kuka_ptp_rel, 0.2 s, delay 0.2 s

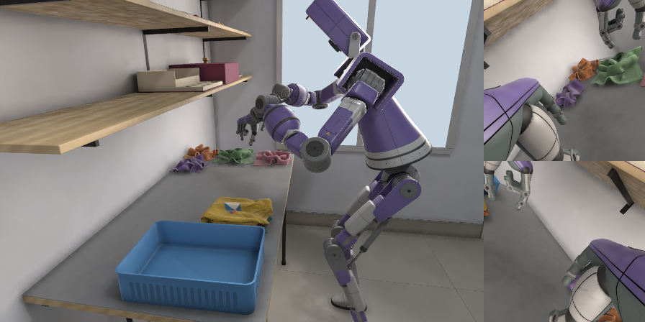R joints 65 55 -43 121 57 -59 17, 504 -138 228, 17 13 -98, 79 58 21, 24, tips 15 20 124, 15 74 125, 6 44 74, -10 40 66. L joints 56 38 -28 120 49 -74 9, 507 104 229, 17 -12 -98, -77 60 -21, 24, tips 15 -20 124, 15 -74 125, 7 -43 74, -10 -40 66. Torso joints 453. Base. Camera 224 1370 569, 22 -92 -32, -97 -23 -3

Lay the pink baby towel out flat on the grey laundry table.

R: PTP_REL {A1 -0.01, A2 0.02, A3 0.01, A4 -0.18, A5 0.14, A6 0.12, A7 -0.18}
R: GRIP(24.2)
L: PTP_REL {A1 0.12, A2 -0.14, A3 -0.12, A4 -0.15, A5 -0.08, A6 -0.04, A7 -0.01}
L: GRIP(24.5)
SET_base({forward 0.7, left -24.8, turn_left -0.09})
